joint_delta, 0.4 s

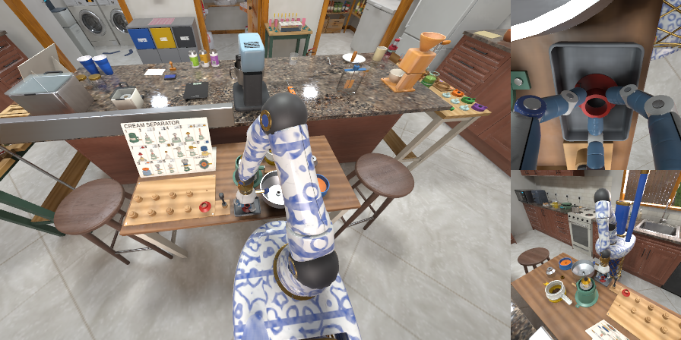R joints -10 41 16 129 -42 16 -88, 369 142 22, -1 0 -100, -87 49 1, 26, tips 0 -20 146, 19 10 146, -19 11 147. Torso joints 576. Base. Head -6 54. Camera 13 143 800, 58 -7 -81, -11 -99 0

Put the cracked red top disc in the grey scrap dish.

R505495506501503505497502t500499500i501501500m499501500 B500500500
